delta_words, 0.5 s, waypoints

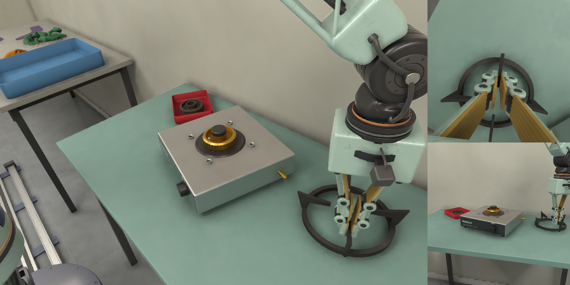R 218 510 369, 0 100 0, -94 0 34, 4. Camera 565, -6 60 80, 99 11 0

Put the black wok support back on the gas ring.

R left 19 up 83 away 17 tipaway 0 close 4
